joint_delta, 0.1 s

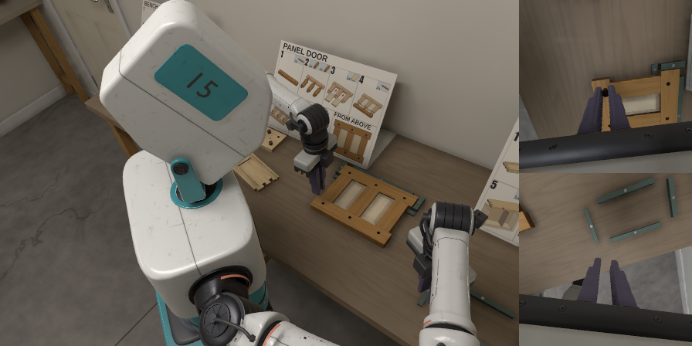R joints 115 52 -110 107 -76 85 49, 442 -250 137, 1 0 -100, 4 -100 0, 18. L joints 88 44 -88 120 -91 91 14, 382 160 76, 0 1 -100, 87 49 0, 11. Torso joints 362. Base. Camera 92 -547 994, 13 67 -73, 93 -34 -15

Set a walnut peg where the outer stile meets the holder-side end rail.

L493474498492491493518489 B500500500
